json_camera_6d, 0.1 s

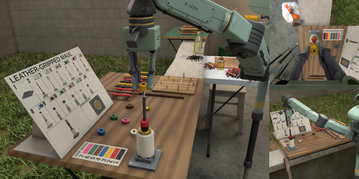R 24 -20 664, 4 92 38, -95 -8 31, 25. Base. Camera 492, -4 -92 -38
{"arm": {"position": [0.024, -0.020, 0.664], "rotation": [-0.323, 0.372, -0.870, -0.945, -0.085, 0.315], "gripper": 0.025}, "base": [0.000, 0.000, 0.000]}

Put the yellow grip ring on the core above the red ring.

{"arm": {"position": [0.025, -0.010, 0.668], "rotation": [-0.323, 0.373, -0.870, -0.945, -0.085, 0.315], "gripper": 0.015}, "base": [0.000, 0.000, 0.000]}
